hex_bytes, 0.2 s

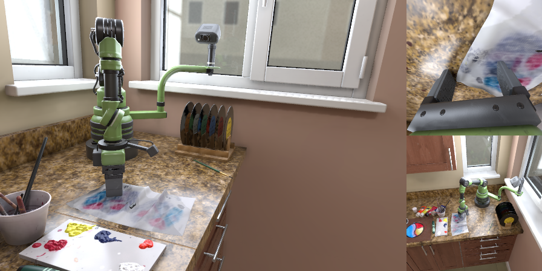R -216 318 635, 0 100 1, 32 1 -95, 78. Camera 332, 2 26 97, 100 -6 0

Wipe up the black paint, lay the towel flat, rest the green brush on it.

7FC8477608008008002B9
